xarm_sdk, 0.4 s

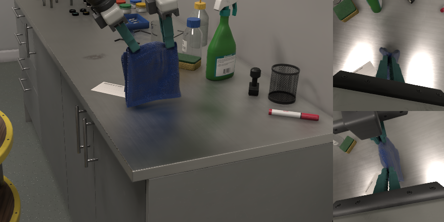R 605 168 1089, 50 25 -83, 25 -96 -14, 6. L 704 198 1090, 17 18 -97, 25 -96 -14, 8. Camera 552 -1176 1526, 10 90 -43, 99 -10 3
right.set_servo_cartesian([604.8, 167.6, 1088.6, -170.4, -32.5, 9.2])
right.set_gripper_position(48)
left.set_servo_cartesian([703.7, 197.6, 1089.6, -172.0, -12.1, 12.8])
left.set_gripper_position(63)

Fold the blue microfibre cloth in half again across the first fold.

right.set_servo_cartesian([616.5, 125.8, 1072.8, -169.5, -32.0, 8.8])
right.set_gripper_position(42)
left.set_servo_cartesian([715.8, 155.3, 1072.9, -169.0, -11.6, 12.2])
left.set_gripper_position(49)
